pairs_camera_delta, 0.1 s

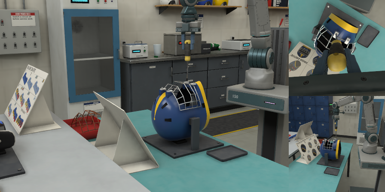R 212 -239 1595, 1 98 22, 90 9 -44, 31. Base. Camera 1331, -1 -98 -22

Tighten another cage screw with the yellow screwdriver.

position x=-1 y=+6 z=+0 rotation rx=+0.4 ry=+27.8 rz=+6.2 grip=-9 | base forward=+0 left=+0 turn_left=+0.0
